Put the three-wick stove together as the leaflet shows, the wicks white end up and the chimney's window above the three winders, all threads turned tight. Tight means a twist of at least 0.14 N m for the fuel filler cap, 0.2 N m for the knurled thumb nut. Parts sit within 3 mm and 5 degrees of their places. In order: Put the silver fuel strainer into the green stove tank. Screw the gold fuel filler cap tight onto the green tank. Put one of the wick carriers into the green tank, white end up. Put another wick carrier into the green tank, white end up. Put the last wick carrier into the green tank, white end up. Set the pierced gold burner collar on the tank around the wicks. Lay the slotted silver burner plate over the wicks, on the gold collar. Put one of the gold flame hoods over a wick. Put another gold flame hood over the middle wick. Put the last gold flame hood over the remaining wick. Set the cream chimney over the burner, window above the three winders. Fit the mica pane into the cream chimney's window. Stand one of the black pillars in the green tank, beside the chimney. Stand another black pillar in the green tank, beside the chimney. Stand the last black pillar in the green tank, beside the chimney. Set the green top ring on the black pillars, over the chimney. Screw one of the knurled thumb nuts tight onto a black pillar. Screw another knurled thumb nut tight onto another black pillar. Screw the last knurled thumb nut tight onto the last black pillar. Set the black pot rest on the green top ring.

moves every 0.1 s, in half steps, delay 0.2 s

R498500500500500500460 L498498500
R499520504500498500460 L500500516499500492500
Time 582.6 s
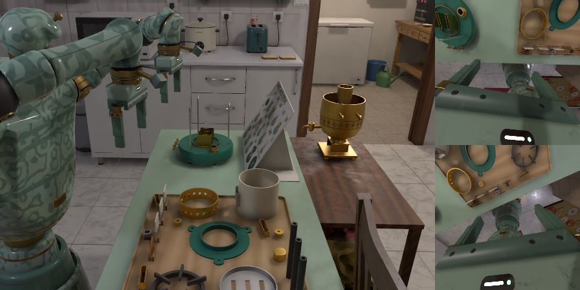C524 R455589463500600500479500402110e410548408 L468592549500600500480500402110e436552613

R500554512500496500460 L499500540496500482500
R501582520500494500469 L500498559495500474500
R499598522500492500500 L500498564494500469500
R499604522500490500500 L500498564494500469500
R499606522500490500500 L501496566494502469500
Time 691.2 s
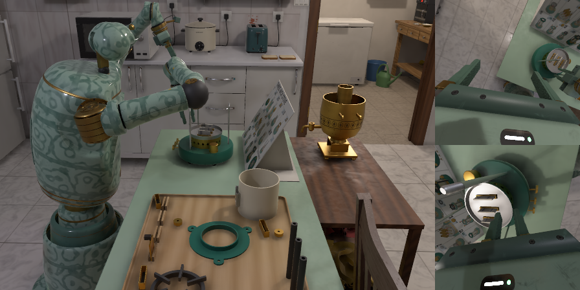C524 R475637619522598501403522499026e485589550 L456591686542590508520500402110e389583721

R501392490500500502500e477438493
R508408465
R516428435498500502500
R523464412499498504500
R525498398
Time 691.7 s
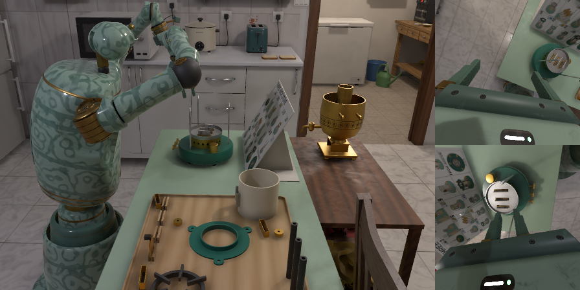C524 R476611616521598501402521498026e480572545 L456591686542590508520500402110e389583721

R525522394499500504500
R525530394499500504500
R521532394e503536397
R516532393499500504500
R514532393
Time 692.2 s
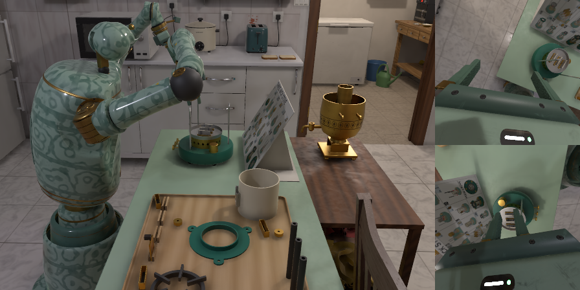C524 R483611586518598502402518497026e482573518 L456591686542590508520500402110e389583721

R512532394499498504500
R508532392
R506532392497500504500
R504532391497500504500
R502532391499498504500
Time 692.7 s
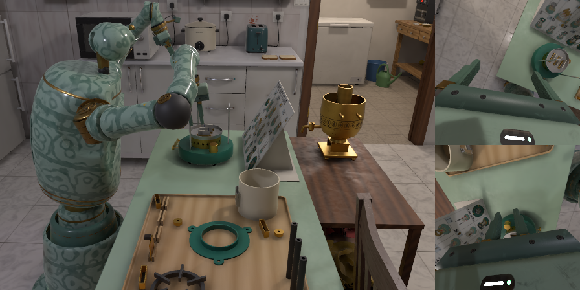C524 R487619558515599502401515496026e476583489 L456591686542590508520500402110e389583721

R500532391
R496532392499500504500
R492532392497500504500
R490532392
R486532391499500504500
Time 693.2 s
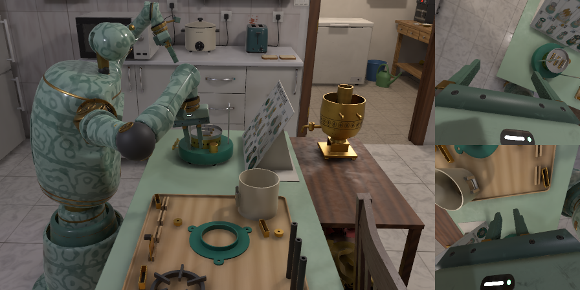C524 R487627528511599502401511495026e457593465 L456591686542590508520500402110e389583721

R484530391499498504500
R482532391497498504500
R478532394497500504500
R476532394497500504500
R472532395
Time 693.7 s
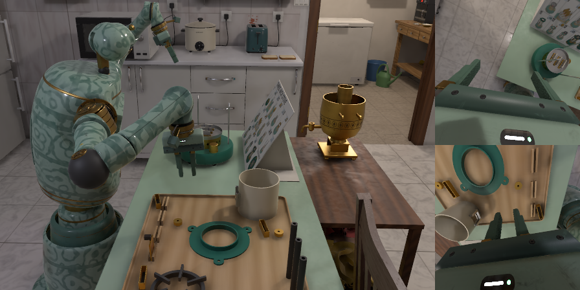C524 R483636499508600502401509494026e431605452 L456591686542590508520500402110e389583721

R470532395499500504500
R468532395499498504500e423518500
R464532396497498504500e428514503
R461534398497500504500e434508507
R459534400497500504500e439502508
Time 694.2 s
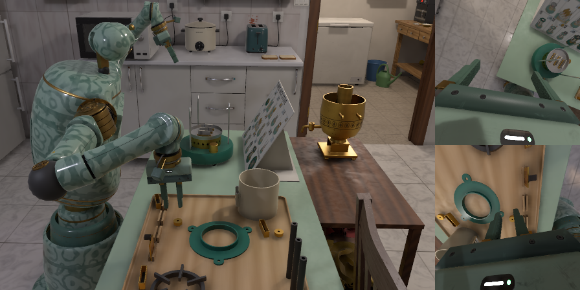C524 R475644471505600502400506493026e408612450 L456591686542590508520500402110e389583721

R457536401e449502511
R457542403497498504500e457504510
R460548410
R469552435496500502500
R481550460497500504500
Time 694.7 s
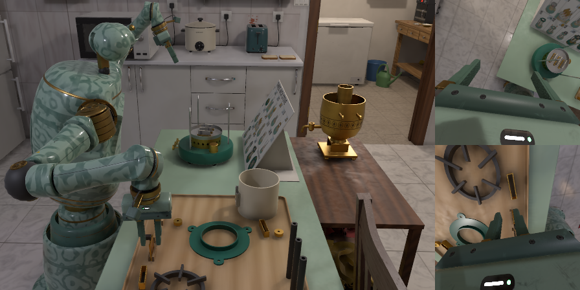C524 R465653447503600502400503492026e393614452 L456591686542591508520500402110e389583721

R491532481498500502500
hold
hold
hold
hold
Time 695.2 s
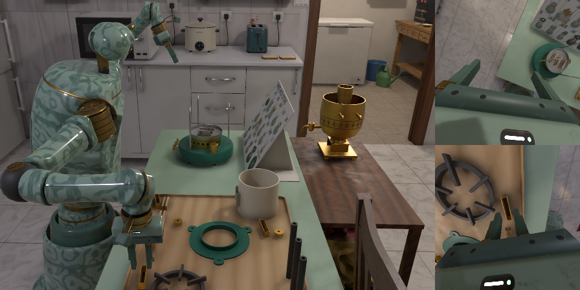C524 R461663437501600501400501492026e390615453 L456591686542590508520500402110e389583721

hold
R500500500
R502500500
hold
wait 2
R498508498
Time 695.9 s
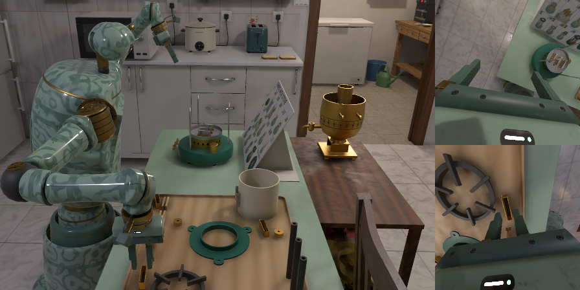C524 R461663437501600501400501492026e390615453 L456591686542590508520500402110e389583721

R498518498e500516502
R500524498
R500528500
R500528500
R500526500
